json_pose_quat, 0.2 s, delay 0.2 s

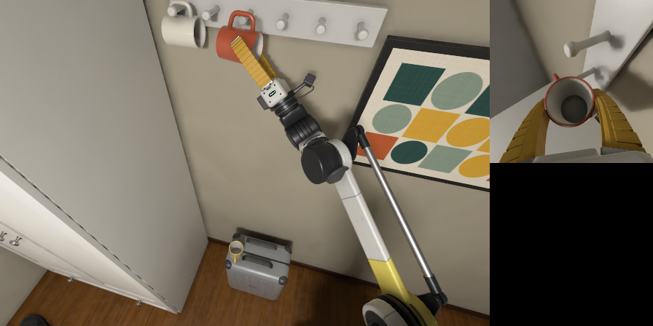R 800 -16 1718, 81 20 55, 51 -70 -50, 75. Camera 271 281 2002, 55 -32 -77, -49 -87 1
{"arm": {"position": [0.800, -0.016, 1.718], "rotation": [0.377, -0.463, 0.094, -0.796], "gripper": 0.075}}

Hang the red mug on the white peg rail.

{"arm": {"position": [0.810, -0.020, 1.718], "rotation": [0.378, -0.462, 0.094, -0.797], "gripper": 0.064}}
